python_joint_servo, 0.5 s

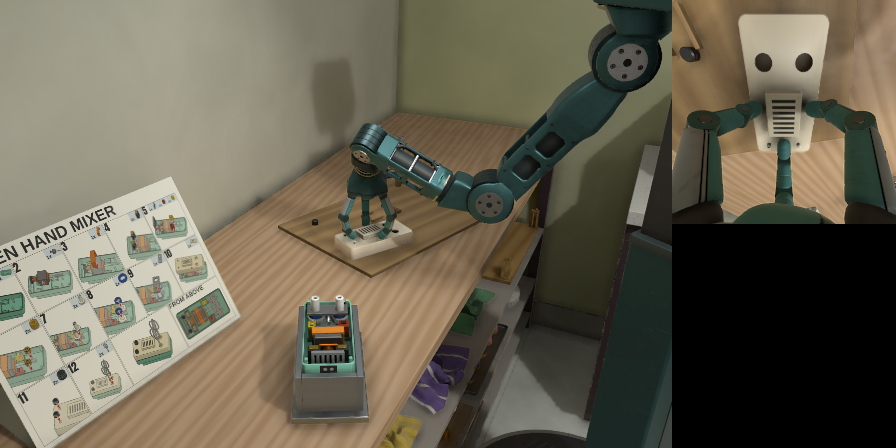R joints -41 29 89 -39 -101 -120, 474 251 55, 0 0 -100, -84 54 0, 59, tips 0 -38 152, 32 19 152, -32 19 152. Torso joints 665. Base. Camera -552 998 702, 75 -49 -45, -55 -84 -1
arm.servo_j([-0.713, 0.499, 1.549, -0.680, -1.762, -2.089])
arm.gripper.move(0.059)
arm.move_thumb(0.000, -0.038, 0.152)
arm.move_index(0.032, 0.019, 0.152)
arm.move_middle(-0.032, 0.019, 0.152)
torso.move(0.665)
base.move(0.000, 0.000, 0.000)

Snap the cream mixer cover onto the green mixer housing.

arm.servo_j([-0.714, 0.498, 1.550, -0.681, -1.761, -2.087])
arm.gripper.move(0.018)
arm.move_thumb(0.000, -0.017, 0.146)
arm.move_index(0.008, 0.005, 0.143)
arm.move_middle(-0.008, 0.005, 0.143)
